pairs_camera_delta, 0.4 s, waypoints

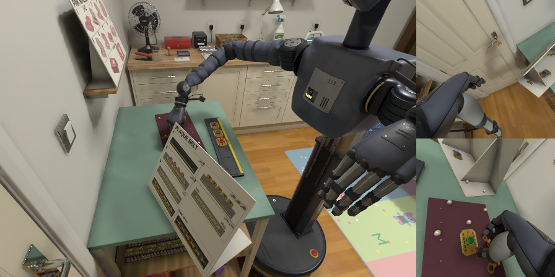R -142 -25 1072, -3 79 62, -33 58 -75, 16, tips 15 25 125, 15 69 126, 6 44 74, -10 40 66, -22 39 60. L 249 84 375, -3 78 62, 93 -21 31, 96, tips 15 12 123, 21 -106 124, 4 -106 125, -13 -107 122, -28 -104 102. Base. Camera 718, 3 -78 -62

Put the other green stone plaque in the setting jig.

R: position x=+12 y=+31 z=+19 rotation rx=+0.5 ry=+0.1 rz=-0.1 grip=-1 thumb thumb_x=+0 thumb_y=+0 thumb_z=+0 index index_x=+0 index_y=+0 index_z=+0 middle middle_x=+0 middle_y=+0 middle_z=+0 ring ring_x=+0 ring_y=+0 ring_z=+0 little little_x=+0 little_y=+0 little_z=+0 | L: position x=+0 y=+0 z=+0 | base forward=+0 left=+0 turn_left=+0.0
